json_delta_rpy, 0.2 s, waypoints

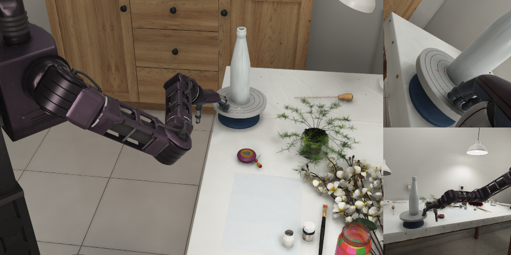R 589 -24 821, 19 0 -98, 98 2 19, 81, tips 13 -11 103, 18 90 104, 4 89 105, -10 90 102, -23 88 85. Camera -287 -1166 1809, 47 66 -59, 81 -59 -2

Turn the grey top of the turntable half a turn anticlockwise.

{"arm": {"position": {"x": 11.1, "y": -36.0, "z": -3.1}, "rotation": {"roll": 0.2, "pitch": 1.0, "yaw": 5.0}, "thumb": {"thumb_x": 0.0, "thumb_y": -0.3, "thumb_z": 0.5}, "index": {"index_x": 0.2, "index_y": 0.1, "index_z": -0.1}, "middle": {"middle_x": -0.5, "middle_y": -4.6, "middle_z": 1.1}, "ring": {"ring_x": 0.1, "ring_y": 0.5, "ring_z": 0.1}, "little": {"little_x": 0.1, "little_y": 0.0, "little_z": 0.0}}}
